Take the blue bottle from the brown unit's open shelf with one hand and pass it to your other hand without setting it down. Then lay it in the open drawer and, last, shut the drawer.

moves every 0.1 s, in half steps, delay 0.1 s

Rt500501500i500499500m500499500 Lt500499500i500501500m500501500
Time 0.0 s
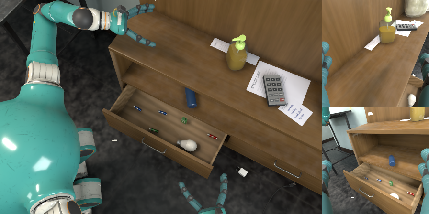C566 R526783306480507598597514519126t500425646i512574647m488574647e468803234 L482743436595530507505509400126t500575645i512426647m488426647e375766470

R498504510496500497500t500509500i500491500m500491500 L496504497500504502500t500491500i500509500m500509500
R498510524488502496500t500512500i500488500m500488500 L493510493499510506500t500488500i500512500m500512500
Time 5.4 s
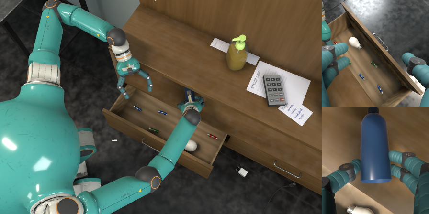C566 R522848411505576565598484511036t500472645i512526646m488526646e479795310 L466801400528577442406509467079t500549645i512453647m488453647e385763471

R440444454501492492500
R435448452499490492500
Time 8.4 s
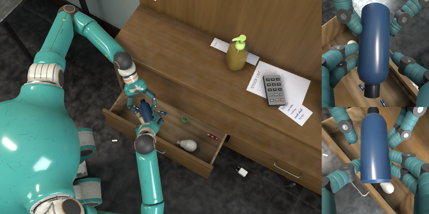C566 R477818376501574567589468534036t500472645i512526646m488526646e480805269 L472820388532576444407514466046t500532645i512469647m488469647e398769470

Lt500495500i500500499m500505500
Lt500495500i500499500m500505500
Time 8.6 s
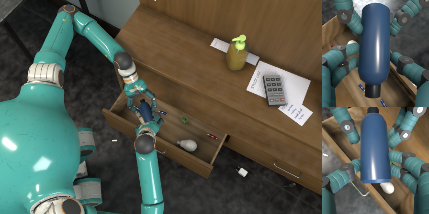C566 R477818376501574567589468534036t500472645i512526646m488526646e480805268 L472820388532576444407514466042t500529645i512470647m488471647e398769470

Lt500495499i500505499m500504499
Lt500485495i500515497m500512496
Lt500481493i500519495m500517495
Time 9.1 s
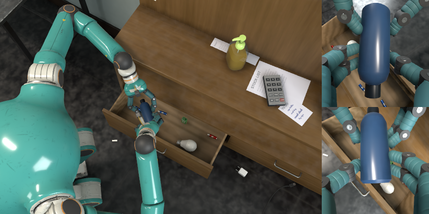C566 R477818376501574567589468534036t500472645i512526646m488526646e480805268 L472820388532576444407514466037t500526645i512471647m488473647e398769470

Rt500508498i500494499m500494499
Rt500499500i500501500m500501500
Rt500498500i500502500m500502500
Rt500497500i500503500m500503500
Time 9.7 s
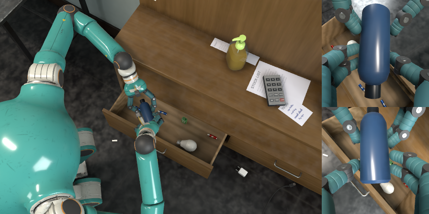C566 R477818376501574567589468533043t500469645i512528647m488529647e480805268 L472820388532576444407514466036t500526645i512471646m488474646e398769470

Rt500487500i500514500m500514500
hold
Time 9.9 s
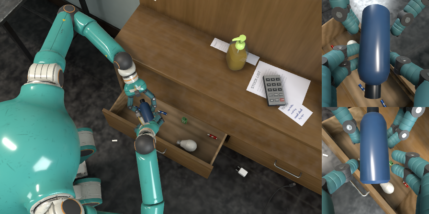C566 R477818376501574567589468533054t500463645i512534647m488534647e480805268 L472820388532576444407514466036t500526645i512471646m488474646e398769470

Rt500495500
hold
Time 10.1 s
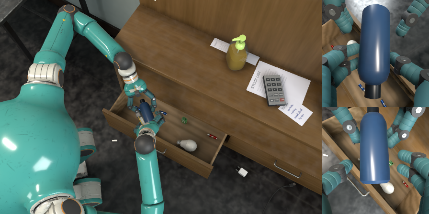C566 R477818376501574567589468533068t500456645i512541647m488542647e480805268 L472820388532576444407514466036t500526645i512471646m488474646e398769470

hold
R500498498
R500484484
R499470467498502500500 L498502500500498500500
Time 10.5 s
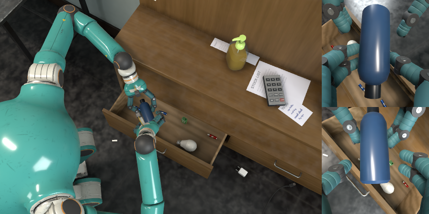C566 R477818376501574567589468534070t500456645i512543647m488543647e480805268 L472820388532576444407514466036t500526645i512471646m488474646e398769470

R500472449498506502500 L495516503498492498500
R503492438498510502500 L493536505497484495500
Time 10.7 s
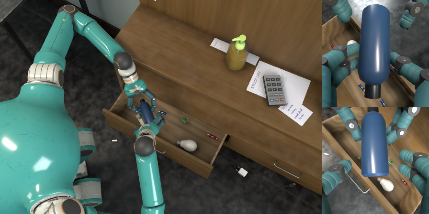C566 R477815373501574567589468533070t500456645i512543647m488543647e481804266 L472821388532576444407514466036t500526645i512471646m488474646e398769470

R507538440495516503500 L489556506495476495500
R510578451493524503500 L485568508491470493500
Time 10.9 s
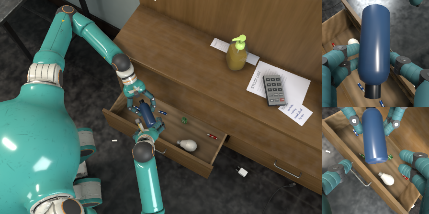C566 R477813368503574567590469531070t500456645i512543647m488543647e480804260 L472823388535576445409514462036t500526645i512471646m488474646e395771470

R510600459495526503500 L484574512489466492500
R509604465497524504500e442534453 L487570516491464495500t500480493i500519495m500516496
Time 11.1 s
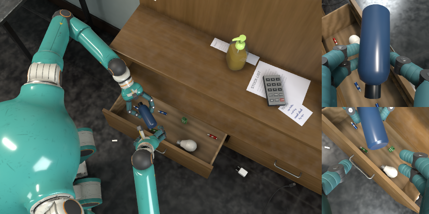C566 R479821360508576564593471523070t500456645i512543647m488543647e475807254 L470832389544572447415515450036t500526645i512471646m488474646e388777468

R510606471497524504500e443532463 L491566521490462497500
R510606475497524504500e439534473 L494562523490462498500
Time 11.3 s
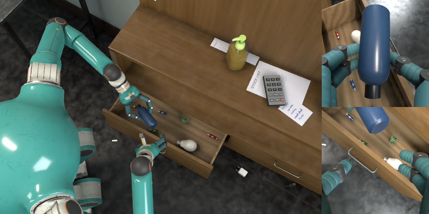C566 R480833356512577562595473514070t500456645i512543647m488543647e469811249 L469839391553569451423515438036t500526645i512471646m488474646e380786464

R509606479499522504500e439534478 L498556526490464500500
R509606481501522504500e440532485 L502550527489464504500t500478492i500519495m500517495
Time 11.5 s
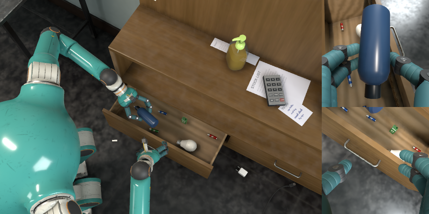C566 R481844354517578560597475506070t500456645i512543647m488543647e462815246 L469846394560567456433513427036t500526645i512472646m488475646e372794459

R509608483503522505500e441530491 L508546528489464506500
R509606483503522505500e444528497 L510542528490466511500
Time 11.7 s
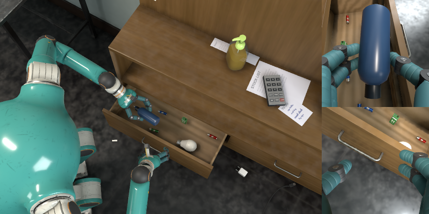C566 R483856352520578559597476498070t500456645i512543647m488543647e456818244 L469852397564566462443508418036t500526645i512472646m488475646e366800453

R508596485503520505500e451524503 L514536526492468515500
R506582487504516503500 L521530523495468519500
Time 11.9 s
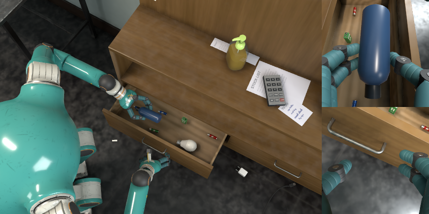C566 R484868350523578558597479489070t500456645i512543647m488543647e450821243 L470857400566567468454503411036t500526645i512471646m488475646e363805447

R505560491504512503500 L522530515496470524500
R505540495502508502500 L525534506498474524500
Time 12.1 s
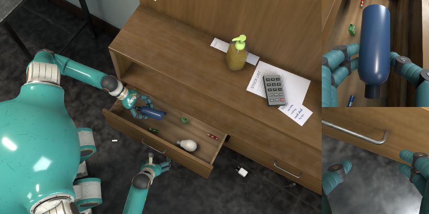C566 R485877349526577558597480483070t500456645i512543647m488543647e445823244 L472860403565571474465498407036t500526645i512471646m488475646e364810443

R503520496 L539552496501482518500
R500506498 L550570487502492512500
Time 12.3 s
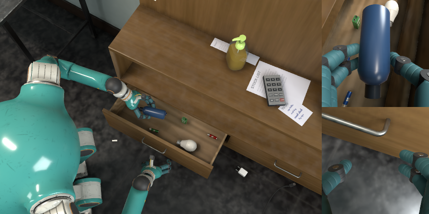C566 R485882348527577558596481480070t500456645i512543647m488543647e443824245 L475864404560577479475494403036t500526645i512471646m488475646e369815439

L555576482
L555576482500498500500
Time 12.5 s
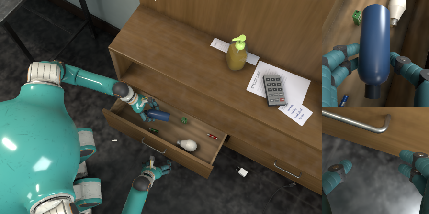C566 R485883348527577558596481480070t500456645i512543647m488543647e443825245 L480872402557580482478494403036t500526645i512471646m488475646e376820435

R500500500 L555574484t500477491i500521494
L551570484t500474489i500523493m500520493
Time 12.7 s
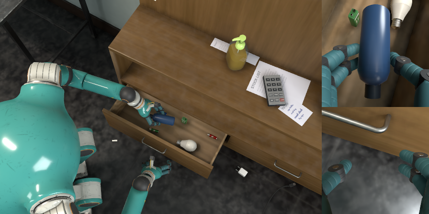C566 R485883348527577558596481480070t500456645i512543647m488543647e443825245 L485878401557580482479493403036t500526645i512471646m488475646e382823431

L543560486t500473489i500524493m500521493
L534548489
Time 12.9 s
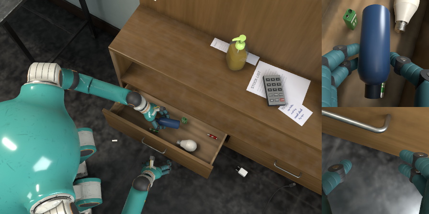C566 R485883348527577558596481480070t500456645i512543647m488543647e443825245 L492889399557580482479493402036t500526645i512472646m488475646e388826427

L526536492
L519526493
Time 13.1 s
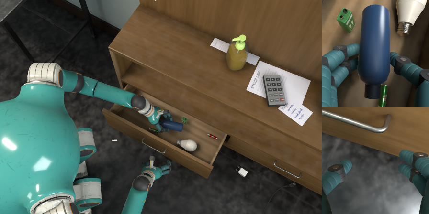C566 R485883348527577558596481480070t500456645i512543647m488543647e443825245 L496894398557580482479494402035t500526645i512472646m488475646e393827425

L510514498
L504504499
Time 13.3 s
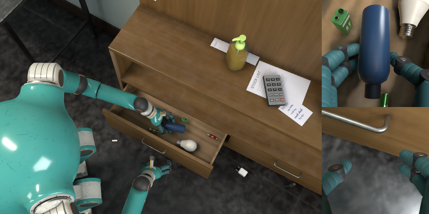C566 R485883348527577558596481480070t500456645i512543647m488543647e443825245 L498897397557580483479494402035t500526645i512472647m488475646e396827423

hold
hold
